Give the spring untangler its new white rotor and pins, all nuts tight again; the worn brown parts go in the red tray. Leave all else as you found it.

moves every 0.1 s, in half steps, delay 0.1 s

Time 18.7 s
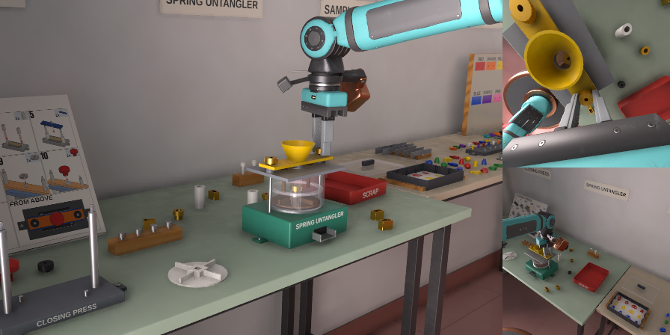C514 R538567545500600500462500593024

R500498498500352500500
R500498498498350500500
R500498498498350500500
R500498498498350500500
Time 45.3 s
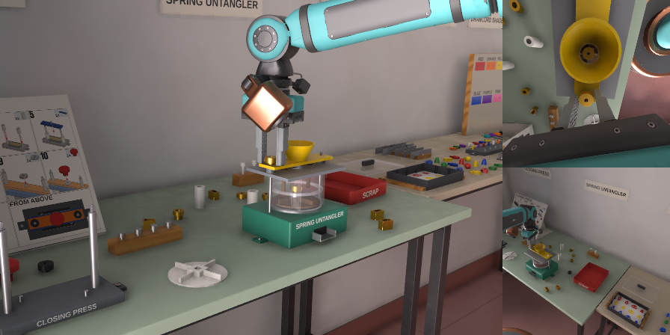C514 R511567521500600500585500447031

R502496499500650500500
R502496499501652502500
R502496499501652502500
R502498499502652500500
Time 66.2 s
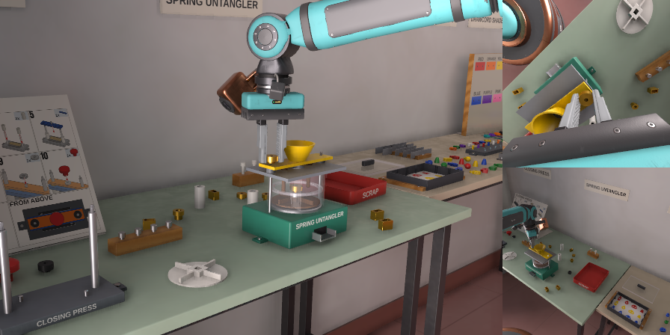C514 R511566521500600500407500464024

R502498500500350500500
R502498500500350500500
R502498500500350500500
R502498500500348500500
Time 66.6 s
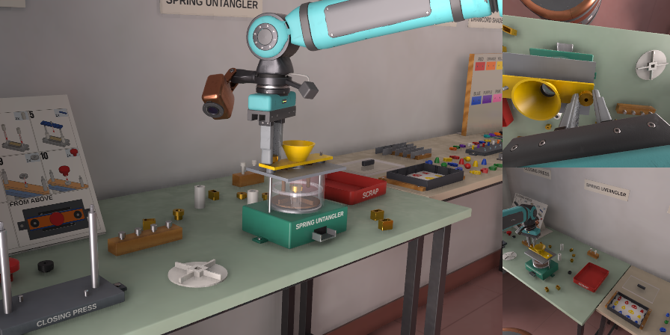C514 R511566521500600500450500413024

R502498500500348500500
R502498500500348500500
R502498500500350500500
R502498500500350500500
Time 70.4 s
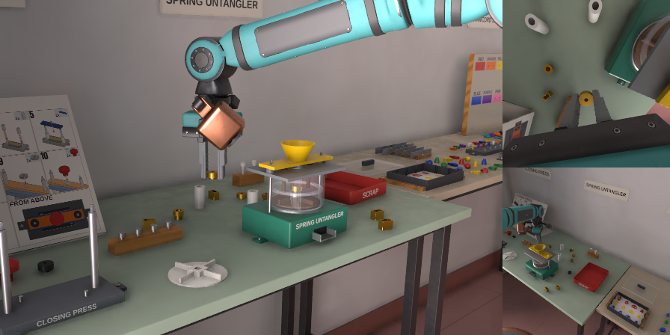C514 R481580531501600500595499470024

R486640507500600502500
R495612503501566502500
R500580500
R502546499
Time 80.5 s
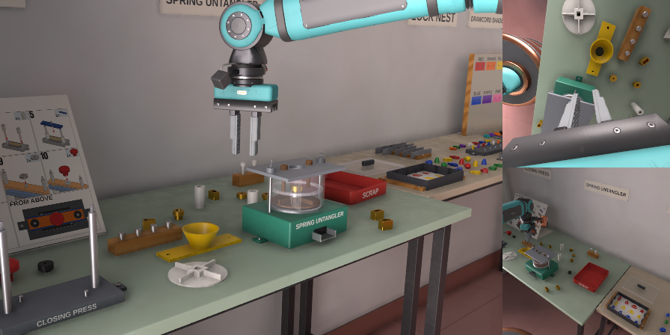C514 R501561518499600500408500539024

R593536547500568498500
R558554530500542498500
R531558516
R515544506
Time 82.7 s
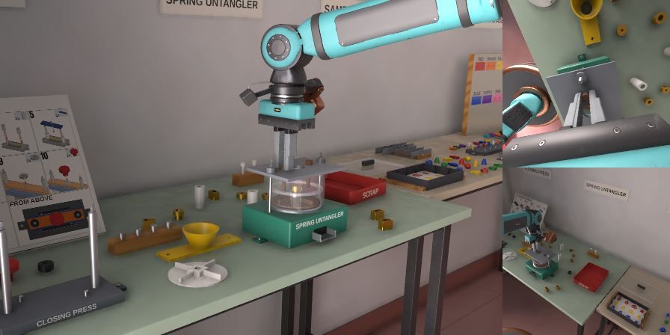C514 R518571527500600500434501576013

R504402501
R514412518
R529434540500498500500
R549460573
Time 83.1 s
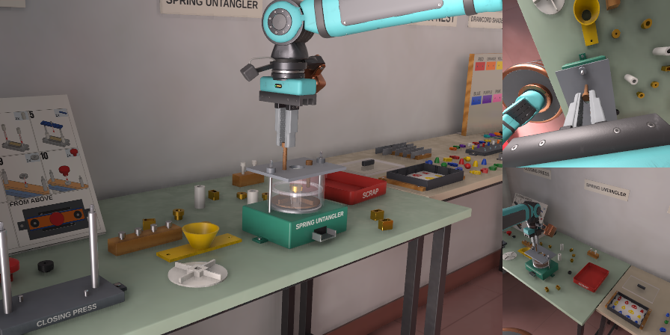C514 R518558527500600500434500576013

R566480597
R579494617500498500500
R585502625502496500500
R588506630
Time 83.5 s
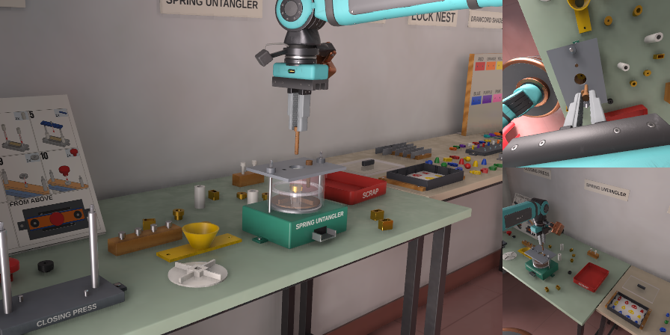C514 R526553540500600499434500575013

R590510631502496500500
R590516633
R590522633502496499500
R588528630502496499500
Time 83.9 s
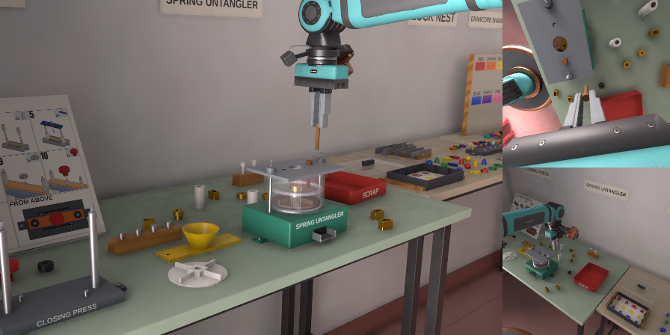C514 R539555559499600499432500574013

R587536628502496499500
R584548623
R581562618502496499500
R572582605
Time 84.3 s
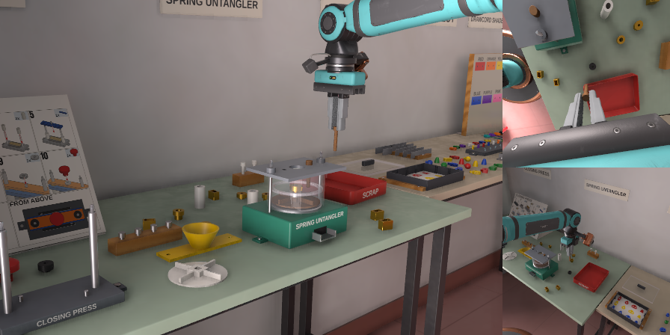C514 R552560578500600499431500572013

R560598588
R542600562500498500500
R525588538500498500500
R514560518
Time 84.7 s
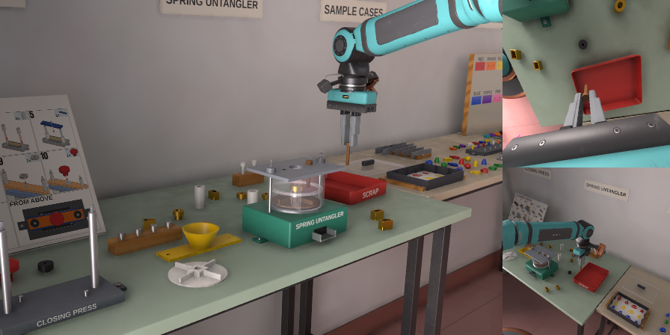C514 R561573593500600500430500571013

hold
hold
hold
hold
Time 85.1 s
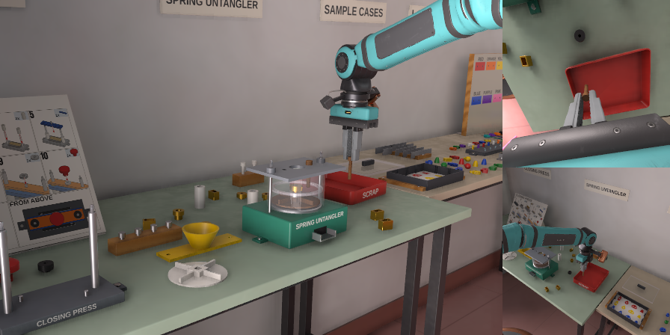C514 R563580595500600499430500571013

hold
hold
hold
R499498498
hold
hold
R499496498
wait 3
R501514496
R501532494500498500500
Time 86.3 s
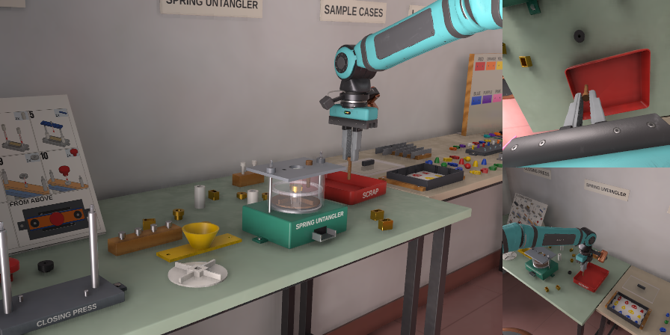C514 R563580595500600500430500571013

R501546494
R501552494
R501548496
R502542499
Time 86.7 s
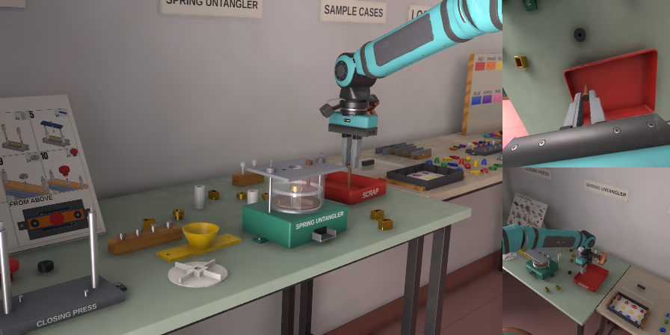C514 R563586595500600499429500570013

R507530504
R513518512
R520510518
R527508523
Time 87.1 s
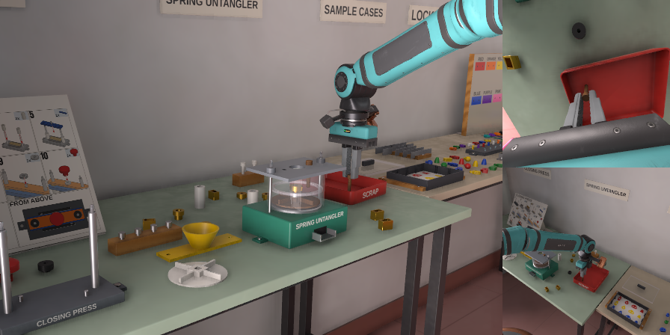C514 R564592595500600499429500570013

R530514528502500500497
R530520528
R530526528
R526530525
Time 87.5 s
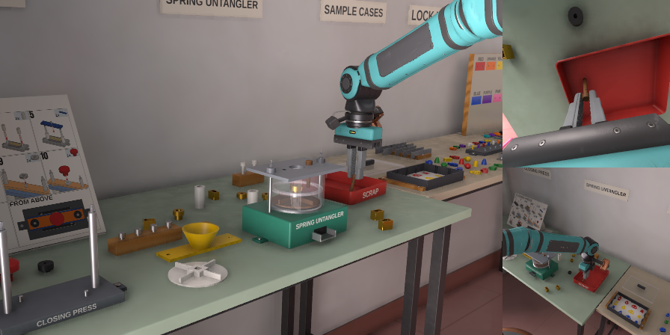C514 R567593599499600500429500570013

R523534522
R520536520
R517534515
R512530509
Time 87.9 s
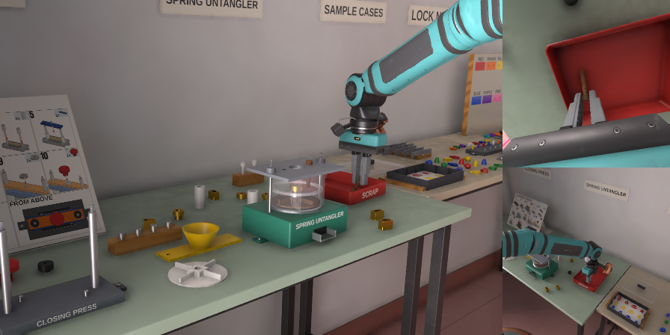C514 R571598603499600500429500570013

R507520504
hold
hold
hold
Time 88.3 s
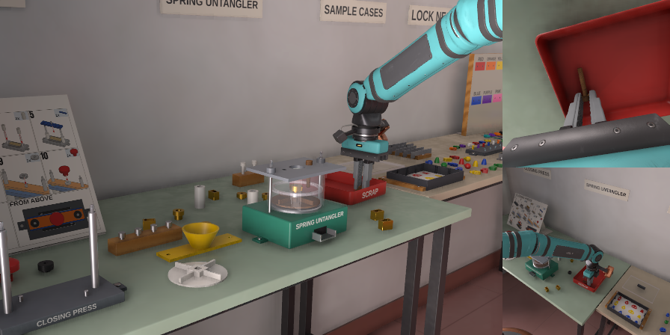C514 R573602605499600500429500570013

R502500499
hold
hold
R500498498
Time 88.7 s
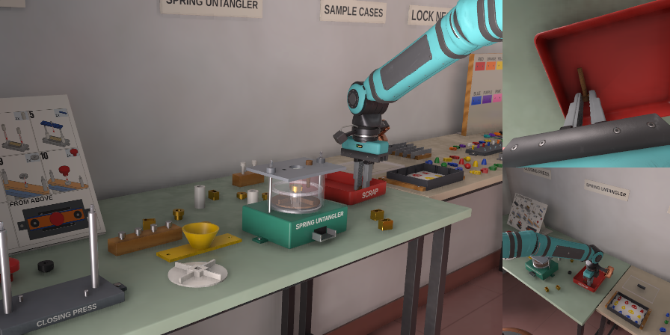C514 R573602605499600500429500570013

R500498498500500498509
hold
hold
hold
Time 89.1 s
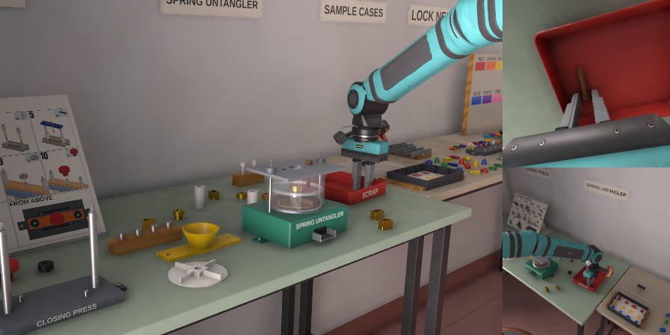C514 R573603605500600500429500570022

hold
hold
R499478498
R499454498
R496418493
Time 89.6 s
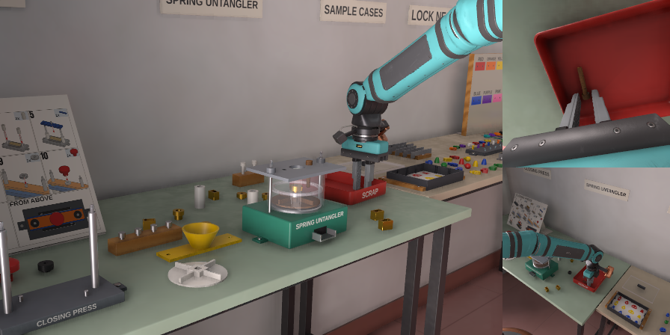C514 R573602605500600500429500570022

R492390483
R480372466500502500500
R468368446500502500503
R455378426
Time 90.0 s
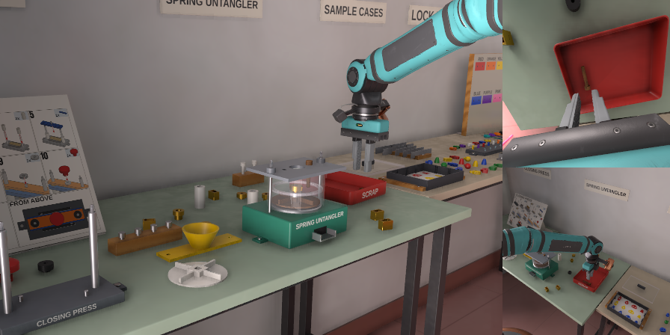C514 R572589603500600500429500571022

R445392409500504500500
R436410395
R430428385500504502500
R426442378500504502500
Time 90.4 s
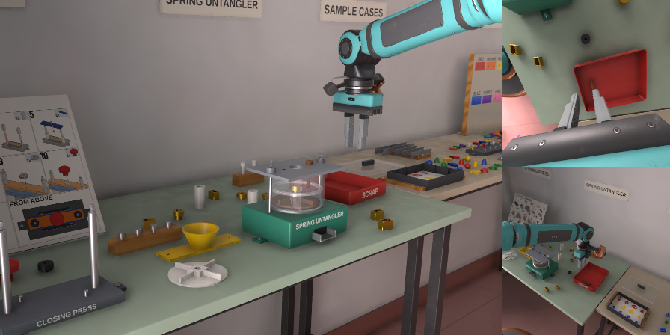C514 R563570589500600501430500572025

R423454373
R422464370498504500500
R420472370498504500500
R420480370
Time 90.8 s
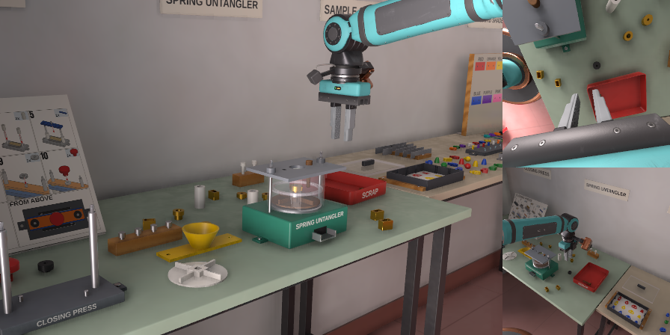C514 R552564571500600501432500573025

R418484367500504502500
R420490368
R423500373498504501500
R435518392
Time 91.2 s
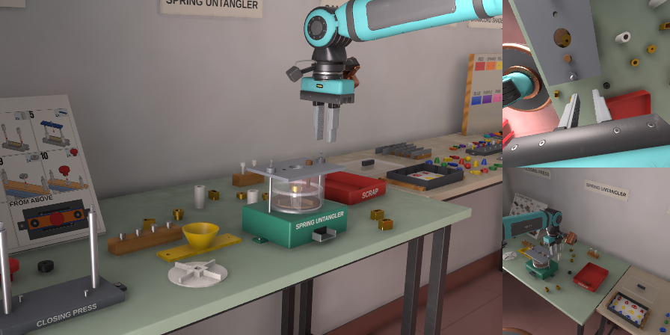C514 R539561552500600501433499574025

R449536417
R468552448
R484556473
R495544488
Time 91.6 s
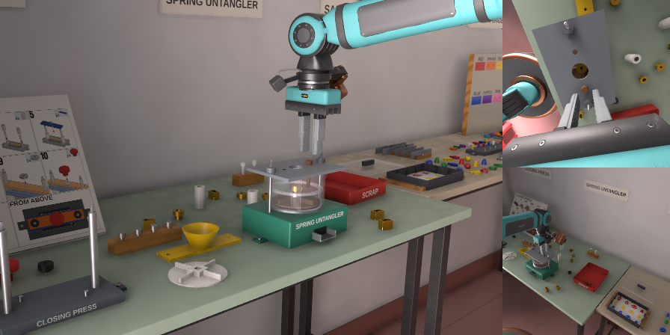C514 R532565540500600500434500575025

hold
hold
hold
hold
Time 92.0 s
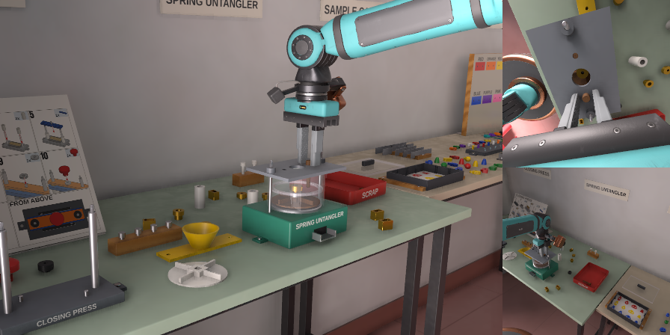C514 R531571539500600500434500575025

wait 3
R502498500
hold
hold
R502498500502500500486
hold
R502498499
hold
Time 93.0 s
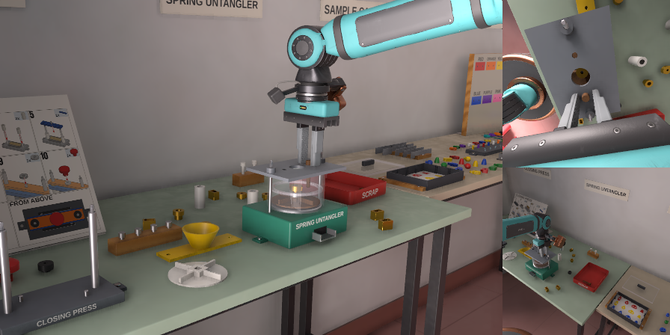C514 R531571539500600500434500575025

hold
hold
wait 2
R502476499
R502450499
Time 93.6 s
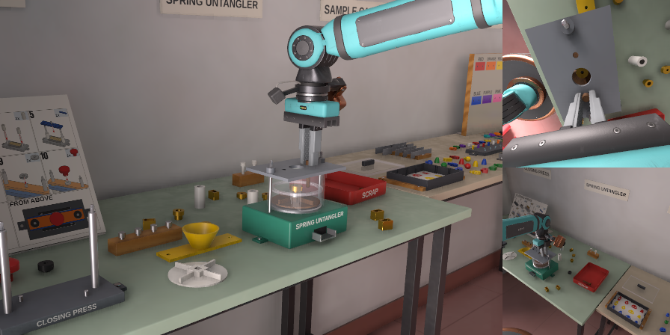C514 R531571539500600500434500575013

R502416499
R504396501
R508392517
R519402538
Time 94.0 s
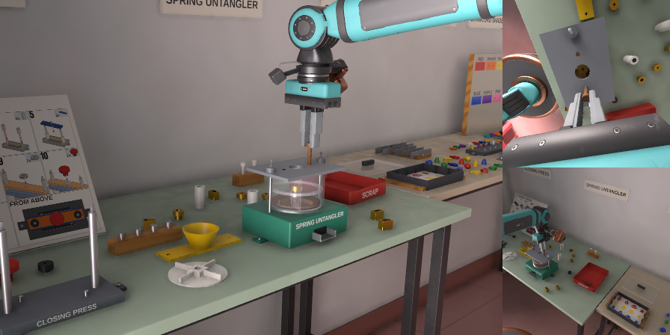C514 R531560539500600500434500575013

R533426571498498500500
R549448599
R560472621500496500500
R566486630
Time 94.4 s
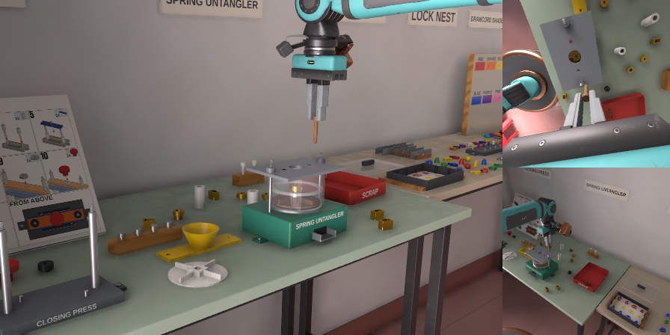C514 R536549549500600500433500575013

R567500633502496500500
R568508635
R566520637500496498500
R566528635500496498500
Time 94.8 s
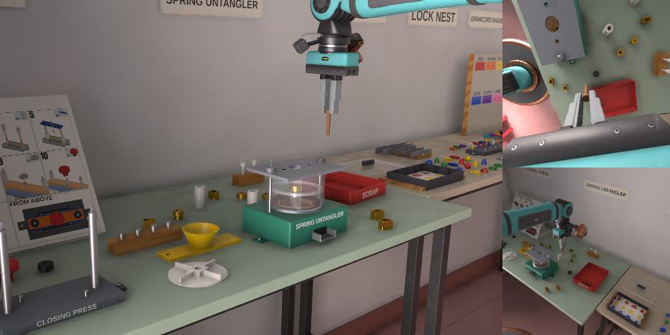C514 R545548569499600500432500573013

R565542632500496498500
R562556628502496500500
R559574616502496500500
R552592604502496500500
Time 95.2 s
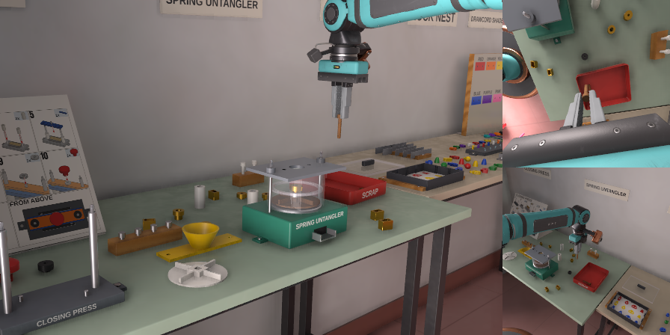C514 R555555589500600499431500572013

R543610583502496499500
R533620564
R521610540
R513592522
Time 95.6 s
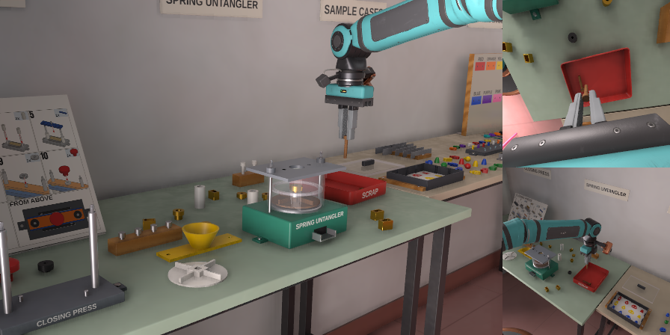C514 R561571602500600499429500571013

R506558508
R502532500
hold
hold
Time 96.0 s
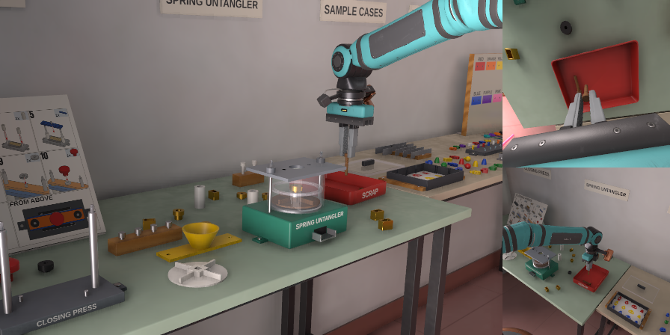C514 R562580604500600500429500570013

hold
hold
hold
hold
hold
R499496498
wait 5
R499514496
R498530493500498500500
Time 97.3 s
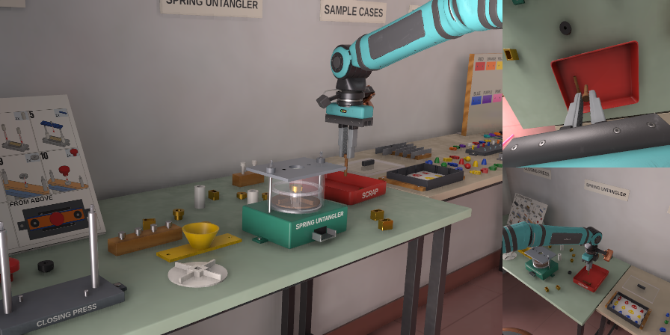C514 R562581604500600500429500570013

R498546493
R499552496
R499550496
R500542498
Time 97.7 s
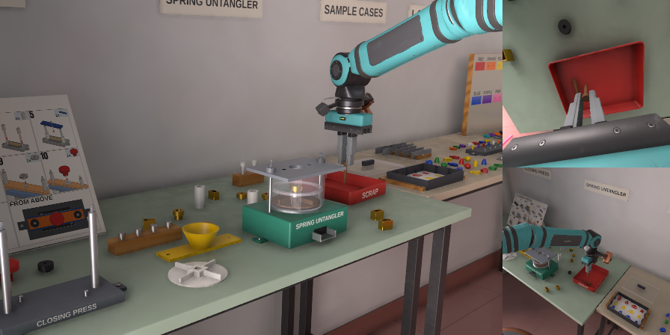C514 R562586603500600500428500570013

R507530504
R513516512
R522510520
R526508525
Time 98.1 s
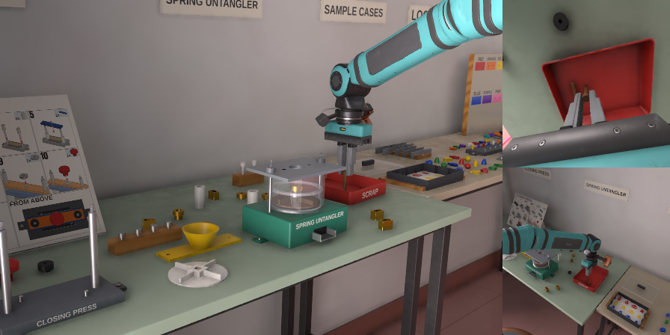C514 R562592604500600500428500570013

R530514528
R530520528500500500497
R528526528
R526530525
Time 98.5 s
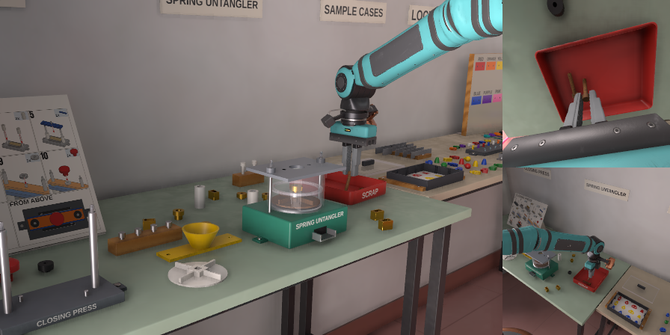C514 R566593608500600500428500570013

R525534523
R522536518
R517536513
R512532509
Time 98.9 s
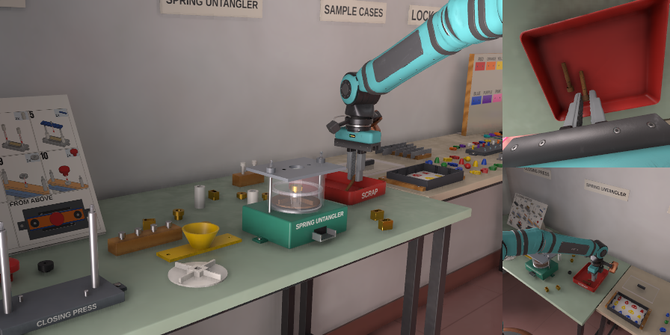C514 R570598612500600500428500570013

R507522506
hold
R502504499
hold
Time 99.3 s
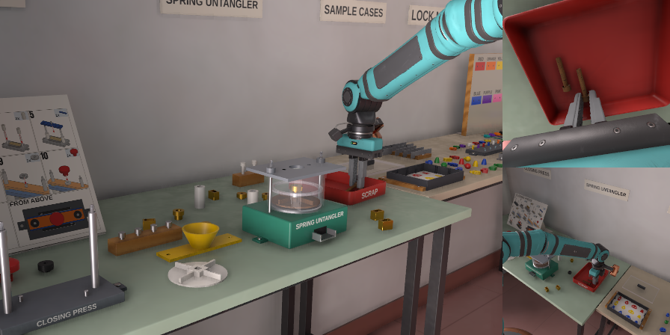C514 R571602613500600500428500570013

hold
hold
R500498498500500500509
hold
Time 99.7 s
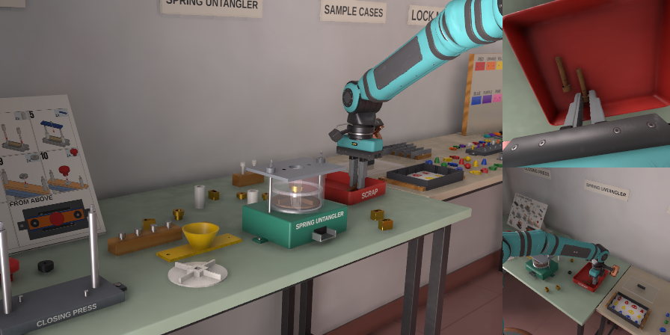C514 R571603613500600500428500570013

hold
hold
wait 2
R500476498
R499450496
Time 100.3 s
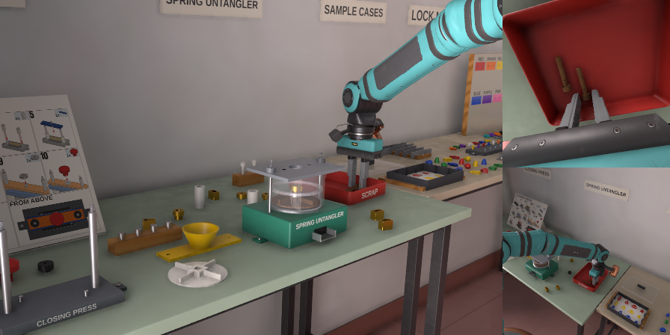C514 R572603613500600500428500570022

R494412490502490500500
R487384478502480500500
R476372459502468500500
R462374439500460500540
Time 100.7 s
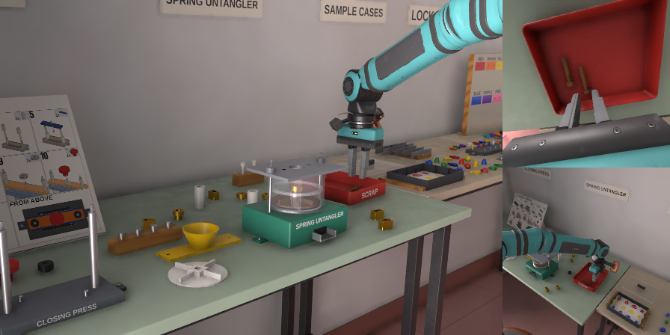C514 R571593613500600500426500567022

R451386419500454500540
R440402404500450500540
R438420397500448500539
R435434392500446500500
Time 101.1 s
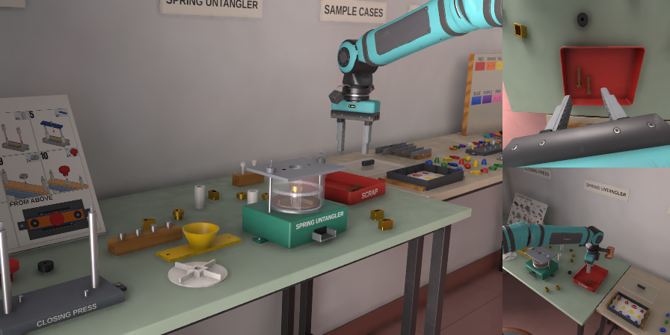C514 R565576603500600500413500550062

R435448392498446500500
R435456392500446500500
R434466394498446500500
R436470395500446502500
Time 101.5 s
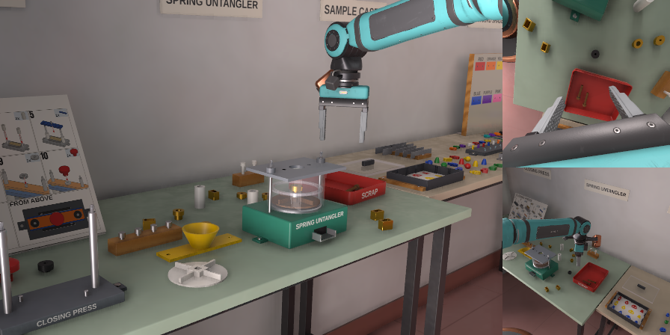C514 R555567587500600500403500524082

R436476395498446501500
R437478393500446502500
R435482392500446502500
R433484392500446502500
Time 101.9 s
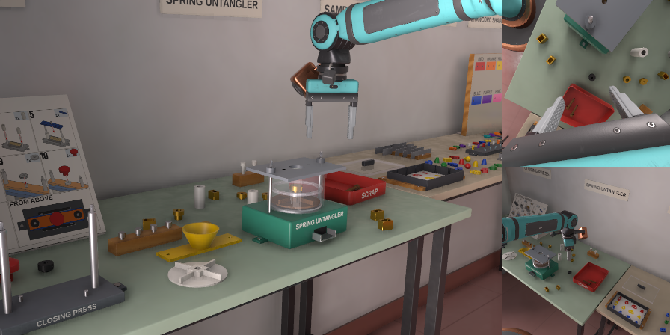C514 R545563572500600500400500496082

R430486387498446501500
R429488385498446500500
R424492379498446500500
R423494375500448500500
